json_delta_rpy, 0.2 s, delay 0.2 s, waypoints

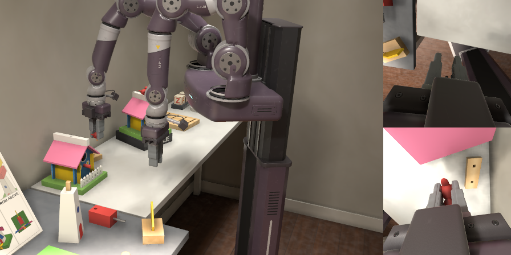R 458 -140 142, 1 0 -100, 78 -62 1, 19. L 268 128 151, 0 0 -100, -51 -86 0, 22. Base. Camera 397 1406 734, -17 -92 -34, -98 17 4

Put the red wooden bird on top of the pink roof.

{"right": {"position": {"x": 46.9, "y": 60.4, "z": 58.1}, "rotation": {"roll": 0.3, "pitch": 0.2, "yaw": 5.5}, "grip": 0.00}, "left": {"position": {"x": 0.2, "y": -0.3, "z": 0.1}}, "base": {"forward": -0.1, "left": 0.2, "turn_left": 0.1}}
